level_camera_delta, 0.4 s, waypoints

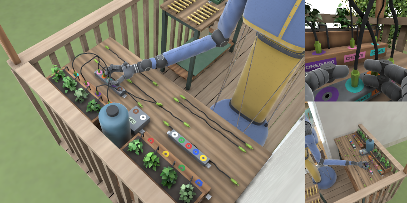R -291 1314 1119, -95 17 -27, -27 3 96, 25, tips 0 -24 159, 15 23 160, -15 23 160. Base. Camera 2195, 0 81 58, 100 0 0

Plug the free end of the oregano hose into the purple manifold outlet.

R511495503500499500499t500500500i500500501m500500500 B500500500
